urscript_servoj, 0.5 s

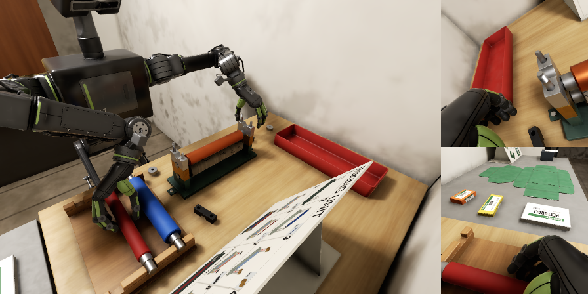R joints 114 17 -121 110 -104 100 13, 495 -151 868, 56 -3 -83, -7 -100 -1, 35, tips 14 21 124, 22 70 125, 5 72 126, -13 71 122, -27 73 110. L joints 121 88 -108 129 67 -80 59, 404 383 905, 0 0 -100, -95 -32 0, 74, tips 15 -2 125, 21 -92 125, 4 -91 125, -12 -92 121, -28 -93 108. Torso joints 284. Base. Camera 867 -193 1321, -59 55 -60, 67 75 3
servoj([1.9899, 0.2996, -2.1112, 1.9139, -1.8087, 1.7473, 0.2216]) # right
rq_move(163) # right
set_thumb([0.014, 0.021, 0.124]) # right
set_index([0.022, 0.070, 0.125]) # right
set_middle([0.005, 0.072, 0.126]) # right
set_ring([-0.013, 0.071, 0.122]) # right
set_little([-0.027, 0.073, 0.110]) # right
servoj([2.1059, 1.5373, -1.8862, 2.2435, 1.1642, -1.3990, 1.0382]) # left
rq_move(57) # left
set_thumb([0.015, -0.002, 0.125]) # left
set_index([0.021, -0.092, 0.125]) # left
set_middle([0.004, -0.091, 0.125]) # left
set_ring([-0.012, -0.092, 0.121]) # left
set_little([-0.028, -0.093, 0.108]) # left
set_torso([0.284])
set_base([0.000, 0.000, 0.0000])

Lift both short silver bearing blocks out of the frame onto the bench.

servoj([2.1921, 0.3860, -2.0132, 1.9687, -1.7597, 1.7425, -0.2205]) # right
rq_move(139) # right
set_thumb([0.015, 0.017, 0.124]) # right
set_index([0.021, 0.077, 0.125]) # right
set_middle([0.005, 0.076, 0.125]) # right
set_ring([-0.013, 0.077, 0.122]) # right
set_little([-0.027, 0.078, 0.110]) # right
servoj([2.2042, 1.4498, -1.9071, 2.1932, 1.2596, -1.4174, 0.9999]) # left
set_middle([0.004, -0.092, 0.125]) # left
set_ring([-0.012, -0.092, 0.122]) # left
set_little([-0.028, -0.094, 0.108]) # left
set_torso([0.287])
set_base([0.000, 0.000, 0.0006])
